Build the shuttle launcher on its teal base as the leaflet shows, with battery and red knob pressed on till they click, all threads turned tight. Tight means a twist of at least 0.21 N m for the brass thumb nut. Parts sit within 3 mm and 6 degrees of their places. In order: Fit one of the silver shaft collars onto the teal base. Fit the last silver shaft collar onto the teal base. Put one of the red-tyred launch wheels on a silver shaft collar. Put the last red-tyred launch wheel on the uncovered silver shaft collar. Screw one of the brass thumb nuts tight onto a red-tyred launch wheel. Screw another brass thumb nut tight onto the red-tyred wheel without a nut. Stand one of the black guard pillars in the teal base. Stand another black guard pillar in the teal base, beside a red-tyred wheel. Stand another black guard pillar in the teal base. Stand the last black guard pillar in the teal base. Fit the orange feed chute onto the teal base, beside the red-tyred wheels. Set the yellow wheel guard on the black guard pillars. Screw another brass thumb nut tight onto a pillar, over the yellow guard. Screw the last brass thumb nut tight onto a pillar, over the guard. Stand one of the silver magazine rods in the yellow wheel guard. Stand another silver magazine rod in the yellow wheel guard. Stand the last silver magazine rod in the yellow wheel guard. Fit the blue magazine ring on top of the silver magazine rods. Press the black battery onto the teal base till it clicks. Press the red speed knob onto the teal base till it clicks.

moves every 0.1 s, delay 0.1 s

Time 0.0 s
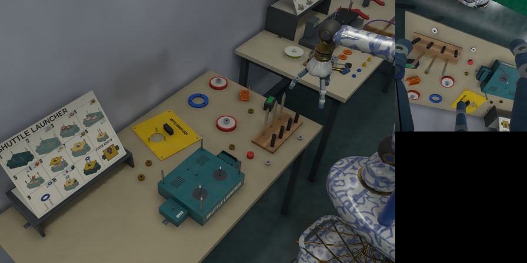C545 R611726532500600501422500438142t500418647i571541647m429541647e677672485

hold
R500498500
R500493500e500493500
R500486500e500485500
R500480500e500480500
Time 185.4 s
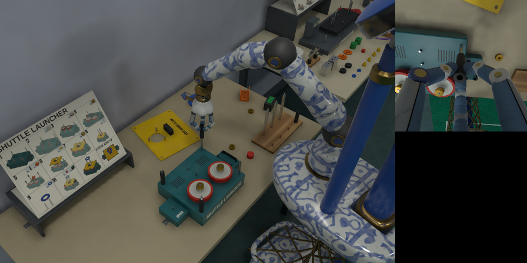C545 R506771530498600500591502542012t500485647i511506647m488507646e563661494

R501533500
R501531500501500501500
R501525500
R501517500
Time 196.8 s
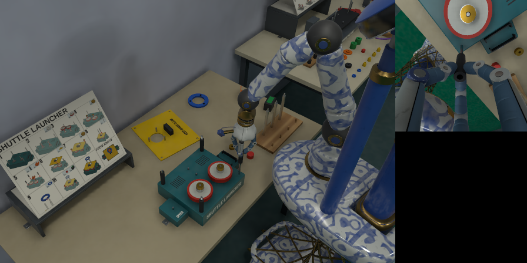C545 R543771497498600498528503596012t500485646i512506646m489506646e591643486

R500508500t500513493m510491493
R500517501
R500525501500501501500
R501530500
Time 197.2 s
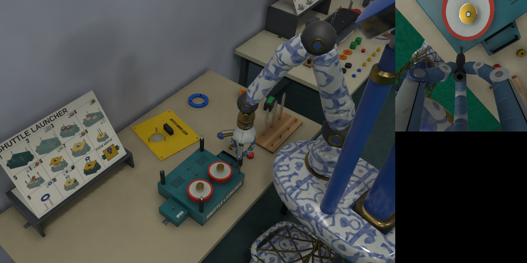C545 R543777497498600498528503596012t500485646i512506646m488506645e587644488

R500527500
R500522501
R500515500
R500509500
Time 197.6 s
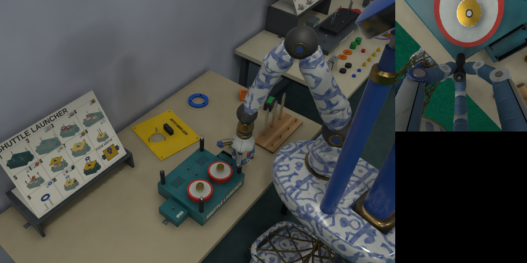C545 R543789497497600498529503596012t500485646i512506646m488506645e576651492

R500504500i490490493m510492494
hold
hold
Rt500510495i492493495m508494496
R500499500t500504499i497497499m503498499
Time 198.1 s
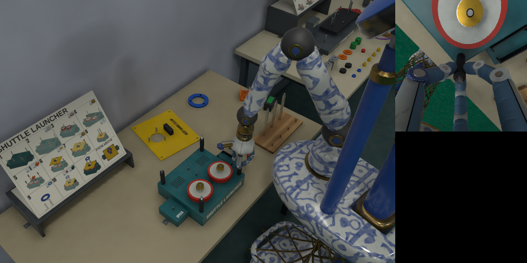C545 R543790497497600498529503596012t500485646i512506646m488506646e575651492

R500498500t500499500i501500500m499500500
R500497500t500499500i501500500m499500500
R500492500t500498499i502501499m499501499
R500485500t500498499i502501499m498501499
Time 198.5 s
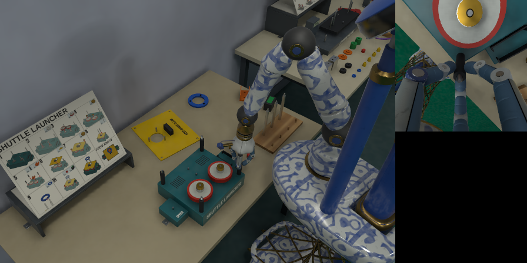C545 R543788497497600498529503596015t500482647i513507647m486507646e576651492

R500478500t500495500i506503500m496503500
R500475500t500496500m495503500
R500480500i504503501m496503501
R500487500
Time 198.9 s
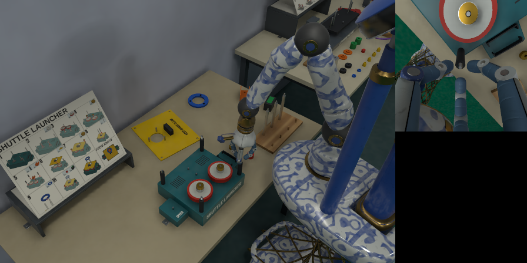C545 R543779497497600498529503596025t500478646i518509646m482509646e584646489

R499494501
hold
R500500500
hold
B501500500
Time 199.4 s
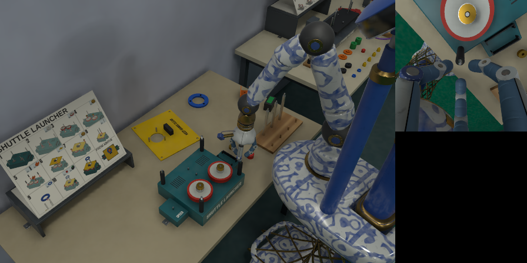C545 R543777497497600498529503596027t500478646i518510647m481510646e586645488

B507499500
B516497500
B525494499
B529493499
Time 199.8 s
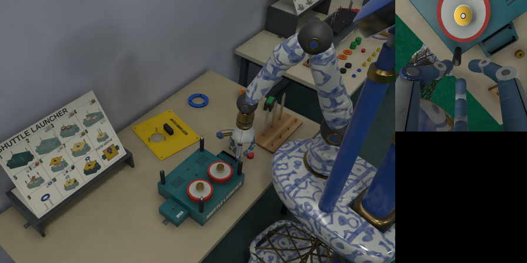C545 R542777500497600498529503596027t500478646i518510647m481510646e585645491

B528495500
B521496500
B511498500
hold
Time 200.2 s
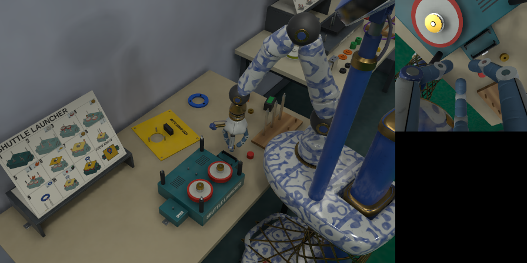C545 R536777511497600498529503596027t500478646i519510647m481510646e580645502

hold
hold
hold
hold
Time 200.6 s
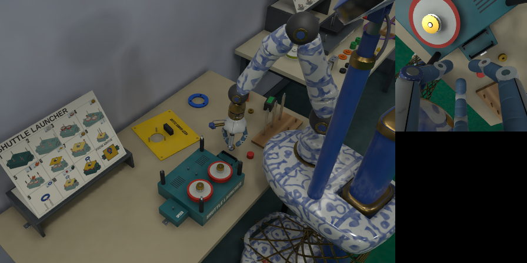C545 R536777512497600498529503596027t500478646i519510647m481510646e579645503

R502500508500502500500t500498500i502502500m498502500
R504500519500505500500t500492500i507504500m493504500
R507500531500509500500t500487500i512507500m489507500
R510500541500512499500t500484500i515509500m485509500
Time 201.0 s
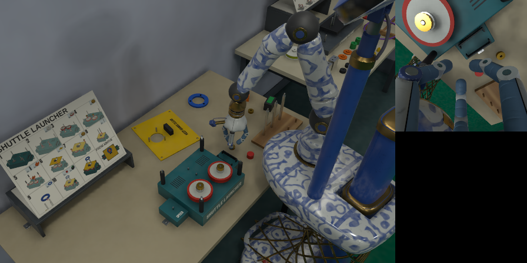C545 R537777516497600498533503595032t500475646i520512647m479512646e579645504

R512500549500514499500t500483500i516509500m484509500
R513500553500515499500t500482500i517510500m483510500
R512499554500515500500t500485500i514508500m486508500
R512500555501515500500
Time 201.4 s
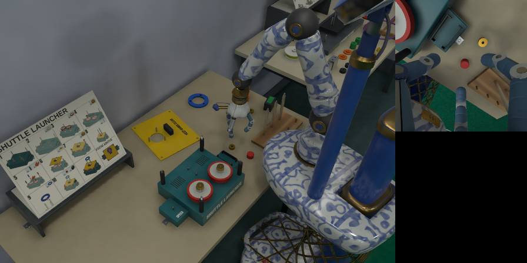C545 R543777539498600498554503584079t500452646i541524647m459523647e581647515

R513500554501515499500
R513500554501515499500
R512500554501515499500
R512500555501515499500
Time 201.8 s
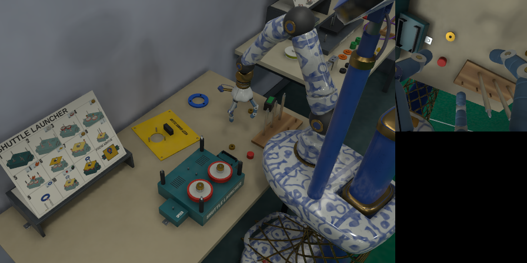C545 R549777564498600498572503569093t500446646i547527647m453527647e581652525

R513500555501515500500
R513500554501515500500
R513500554501515499500
R512500555501516500500
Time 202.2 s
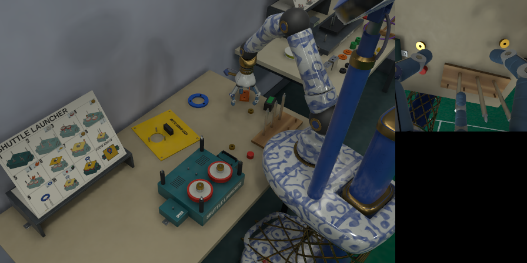C545 R554777585499600498585502553093t500445646i547527647m453527647e581657534

R512500554501515500500
R513501555501515500500e503527529
R512503554501516500500e504531530
R512508552501516499500
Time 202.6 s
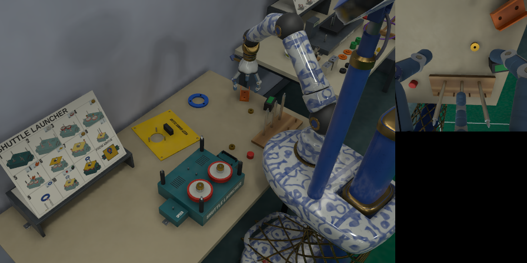C545 R560777610499600499595501531093t500445646i547527647m453527647e581669547

R511519548501516499500
R510530543501517500500
R508538535502516500500
R505540526502513500500
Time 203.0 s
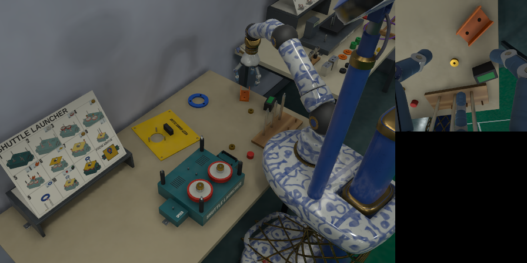C545 R565784632500600498600500506093t500445646i547527647m453527647e582689560

R503536519502511500500
R503531514501508500500
R501522508501505500500
R500515503
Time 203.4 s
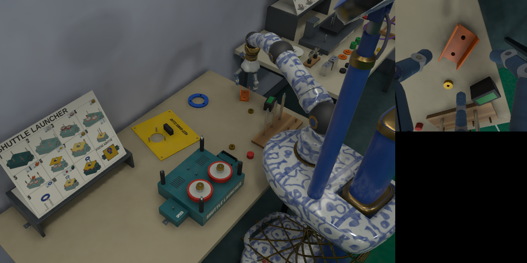C545 R567800641501600499599499489093t500445646i547527647m453527647e583709567

R499507501
hold
hold
R500500500
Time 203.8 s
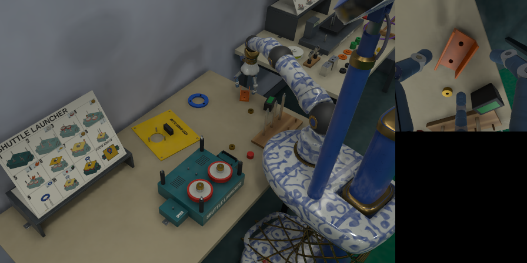C545 R567804642500600500599500487093t500445646i547527647m453527647e584713567

R500501500t500503500i498499500m503499500
R500506500500500501500t500509500i493496500m507496500
R499511500t500512500i490494500m510494500
R499514501t500512500i490494500m510494500
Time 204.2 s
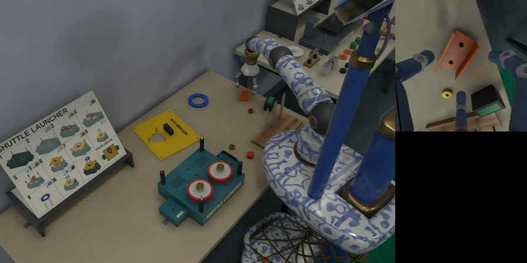C545 R567806642500600500599500487084t500451646i544525647m457525647e584714568

R500516501t500512500i490494500m510494500
R500513500t500502500i497498500m503498500
R500509499t500505499i493496498m507496498
R500505500t500506498i494495498m506495498
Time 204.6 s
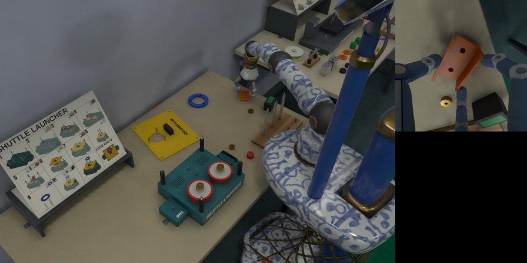C545 R567812642500600500599500487065t500459647i535521647m466521647e584720568

Rt500509498i492494498m508494498
Rt500510498i493493498m507493498
Rt500511498i492492498m507492498
Rt500512498i492492498m507491498
Rt500513498i492491498m508491498
Rt500514497i492490497m508490497
Rt500515496i492489497m509489497
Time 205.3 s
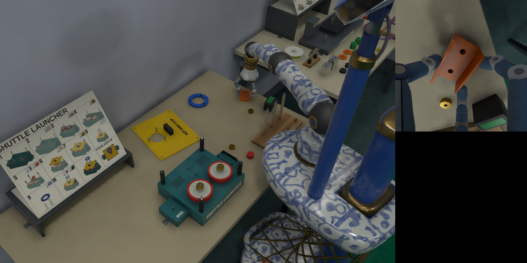C545 R567813642499600500599501487058t500460646i530519646m470519646e585721568

Rt500516496i491488496m509488496
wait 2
R499491498t500515497i493488497m508487497
R498479495500498500500
R494466488500495500500t500515496i488491496m512491496
R490456480500494500500
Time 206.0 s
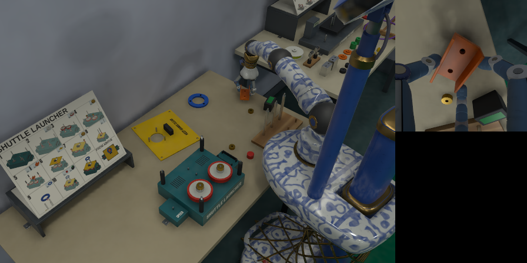C545 R567808641499600500599501489057t500459647i529518646m471518646e584715568

R488449475500492500500
R487446472499491499500i495491497m506491497
R485449469499491499500i496490497m504490497
R483453465499490500500
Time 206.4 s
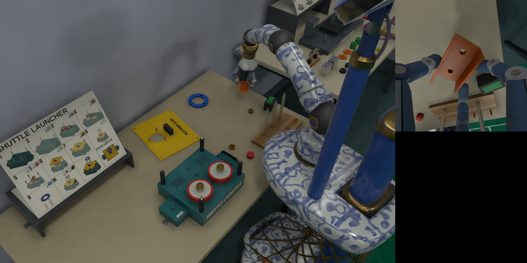C545 R562787631499600501600501500051t500460647i524519645m476519644e579689559

R480459459499490500500
R477467453499490500500i496489497m503489498
R475478449498490499500
R474487446498490499500
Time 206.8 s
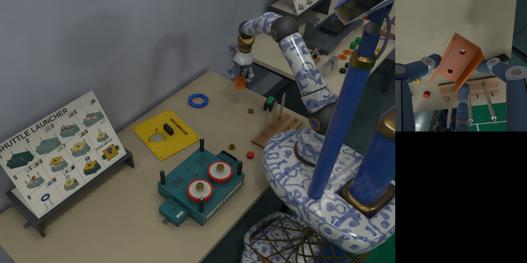C545 R551769610499600501598501517051t500459647i524518644m476518644e576665541

R473494445499490500500i497488498m503489498e497477471
R472498444499491500500e497481472
R473499444499491500500e495485473
R473499445499491500500e495487474
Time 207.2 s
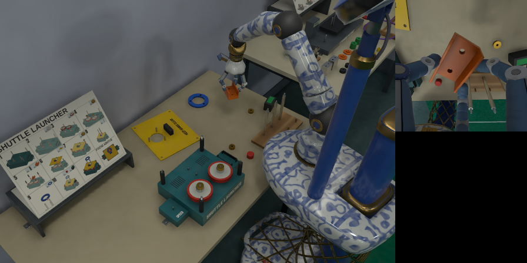C545 R541767589499600500595501530051t500459647i525518645m476517645e575658531

R473499444499491500500i498489498m501489498
R474499445499491500500
R473499445499491500500
R473500445499491500500
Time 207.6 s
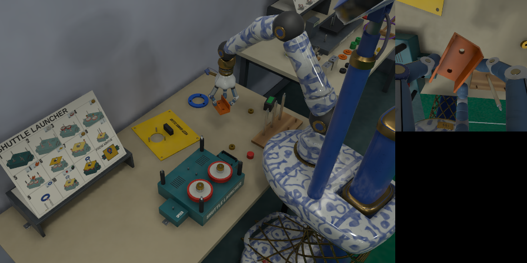C545 R529766564499600500590501543051t500459647i525517645m476517645e573652518

R473500445499491500500
R473500445499491500500i499488498m500489498
R474500446499491500500
R474501445499491500500
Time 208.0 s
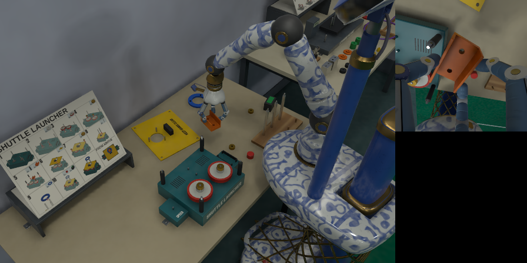C545 R516767539499600499583501555051t500458647i525517645m476517645e570651508

R474508447499491500500
R475517449499491500500
R479528457499491501500
R483536465499491501500
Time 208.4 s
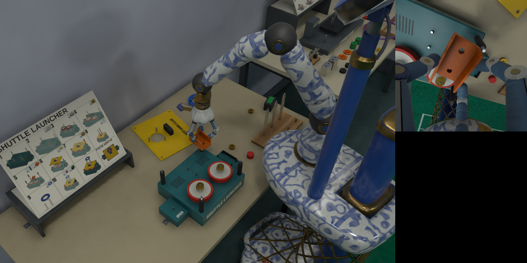C545 R503772513500600498573501568051t500458647i525517645m476516645e560655499

R488534474500493501500
R491529481500495501500
R495521489
R498514496
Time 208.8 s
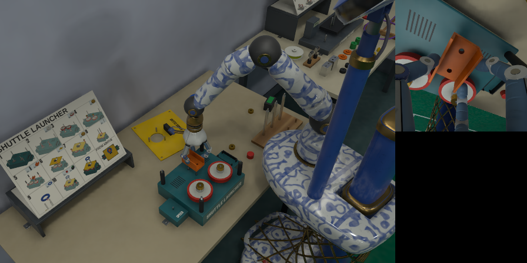C545 R498785502500600498567501574051t500458647i525517645m476516645e552662497

R500507499
R500502500
Re501500505
hold
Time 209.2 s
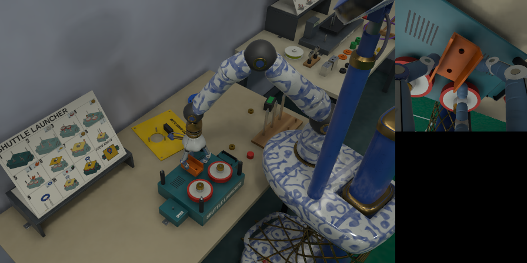C545 R498789501500600498566502575051t500458647i525517645m476516645e550664497

hold
R501500500500499500500i500489498m499489498
R501501500499499501500
R501503500499499502500
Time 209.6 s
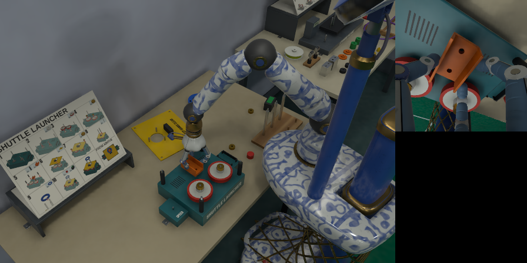C545 R498790501499600498566502575051t500458647i525517645m476516645e550664498

R501504501499499501500
R501504500499499501500
R500505500
R500505500
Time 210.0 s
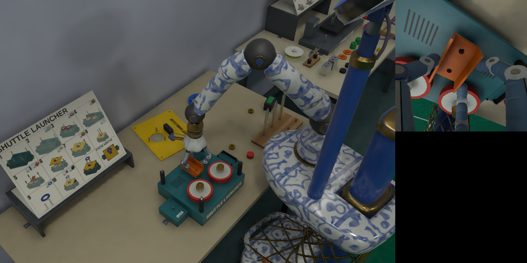C545 R498792501497600496565505576052t500458647i525517645m475516644e549665499

R500505500
R500505500
R500505500
R500504500
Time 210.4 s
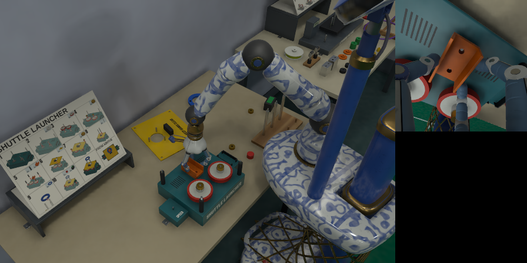C545 R498794501497600496565505576052t500458647i525517645m475516644e548666499

R500504500
R501504500
hold
R500499500
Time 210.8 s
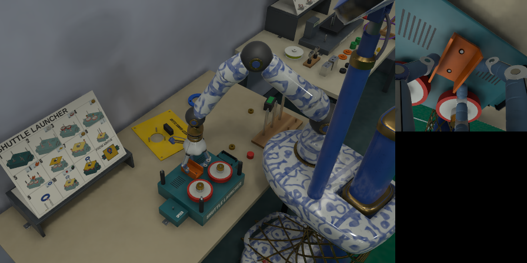C545 R498796501497600496565505576051t500458647i525516645m475516644e547667499

hold
R500500500
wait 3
Rt500511498i499496499m501496500
R501499500t500502500i500499500m500499500
Rt500499500i501500500m499500500
R500497501t500498500i502500500m498500500
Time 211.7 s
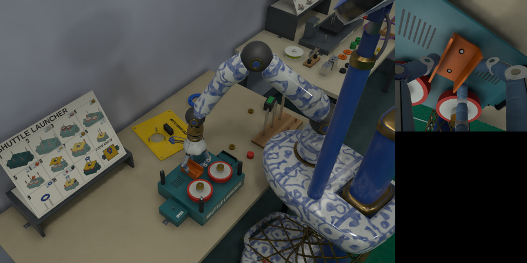C545 R498795501497600496565505576053t500457647i525517645m475517645e547667499

R499490501500499500500t500498500i503500500m497500500
R499482503500498500500t500498500i503501500m497501500
R496472511501493500500t500495500i510504501m490505501
R492464520501486501500t500497499i511505501m489505501
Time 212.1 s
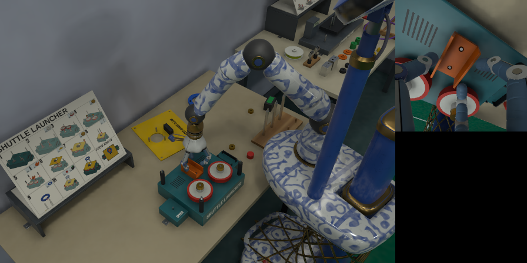C545 R498791502497600496564505577057t500454647i527518645m473517645e550665499

R488465529501481501500t500499500
R485471537502479502500t500503500i506502501m494502501
R482482543503479502500
R481493547503479501500
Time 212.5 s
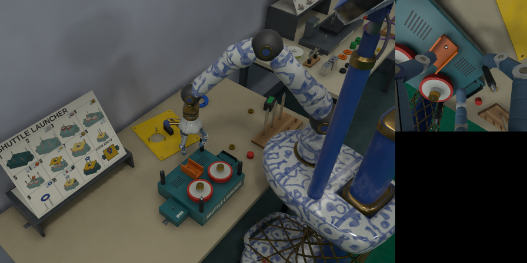C545 R493776514496600498541503591074t500452647i537522646m463522646e556660506

R481499547502480501500
R483500544502482502500
R486500536502485502500
R488500530502487501500
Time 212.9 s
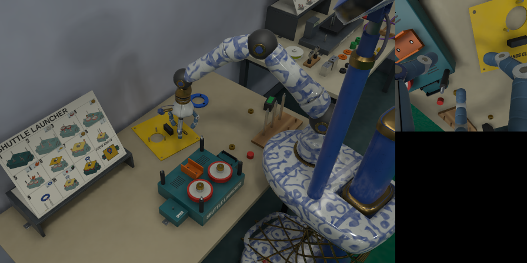C545 R484774537494600500508500600075t500454647i539522646m461522646e553669519

R490501525502489501500
R490503524502490501500
R488509529503486501500
R486517534503482501500
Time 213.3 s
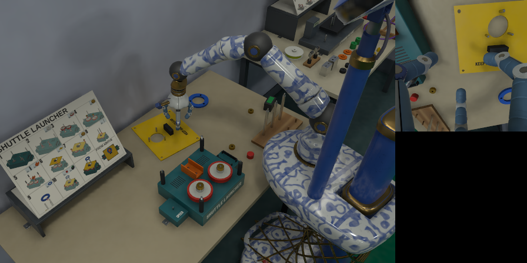C545 R480775547494600502493498600075t500454647i539522646m461522646e551673523

R487529534503480501500
R488538531504479502500
R489541528504480502500
R490540524504481501500
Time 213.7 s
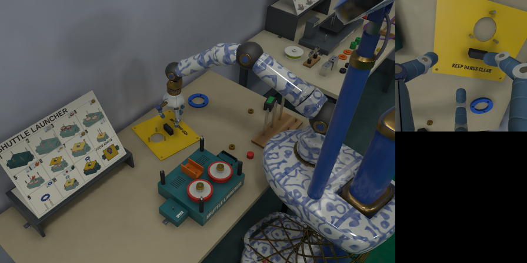C545 R474787562492600504464494593075t500454647i539522646m461522646e547689532

R491534519503485501500
R493528515503489501500
R497521509502493501500
R499515503
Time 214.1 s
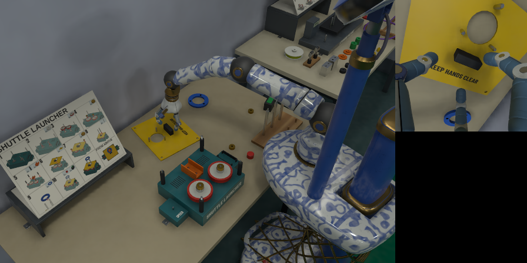C545 R470802571491599506443490581075t500454647i539522646m461522646e543706536

R499508501
hold
hold
hold
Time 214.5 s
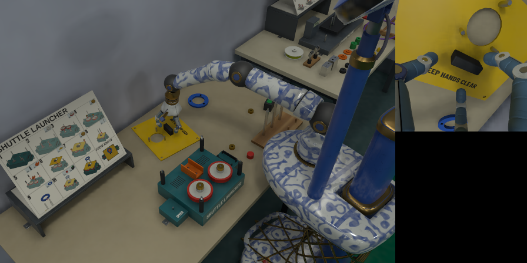C545 R470806572490599506441489580075t500454647i539522646m461522646e543710536

R500509499t500505500i496498500m504498500
R500519498500500501500
R500519498t500505500i496498500m504498500
R500514499t500505500i496497500m504498500
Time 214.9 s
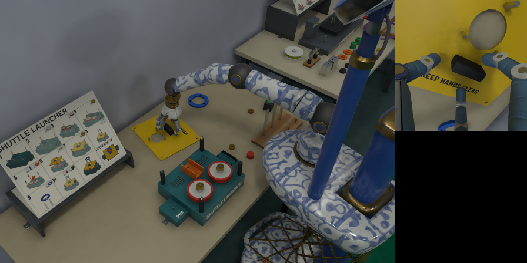C545 R470812571490599506441489580068t500458647i536521647m464521646e542712536

R500508500t500505500i496497500m504498500
Rt500505500i496497500m504498500
Rt500505500i496498500m504498500
Rt500505500i496498500m504498500
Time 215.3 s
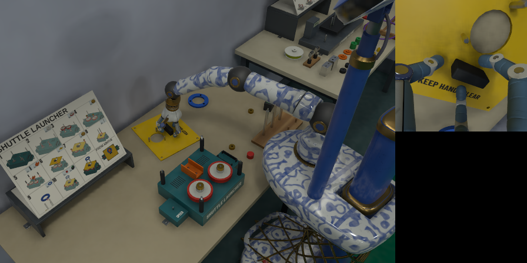C545 R470814571489599506441488580057t500464647i532518647m468519646e542715536

Rt500505500i496498500m504497500
Rt500505500i496498500m504497500
Rt500505500i496498500m504498500
Rt500505500i496498500m504498500
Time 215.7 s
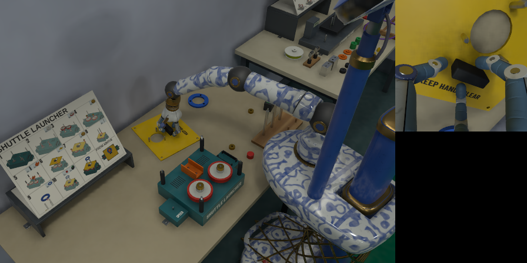C545 R470814571489599506441488580046t500470647i527516647m472516646e542715536

Rt500505500i496498500m504498500
Rt500505500i496498500m504498500
Rt500505500i496498500m504498500
Rt500505500i496498500m504498500
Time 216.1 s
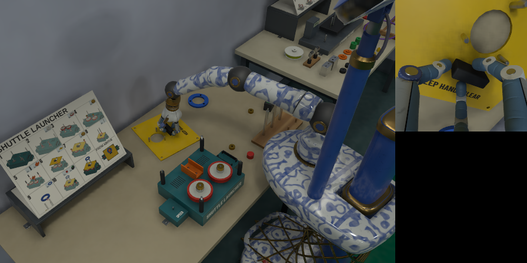C545 R470814571489599506441488580035t500476647i523513647m477514646e542715536

Rt500505500i496497500m504498500
Rt500505500i496497500m504497500
R500500500t500501500i496497500m504497500
Ri496498500m504497500
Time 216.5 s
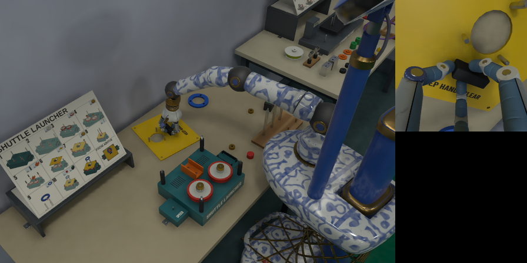C545 R470814571489599506441488580025t500481647i519510647m481511647e542715536

Ri495498500m504498500
Ri499500500m504498500
Rt500512495i487493493m513493493
Rt500522488i474485482m525486482
Rt500523487i472484480m527485480
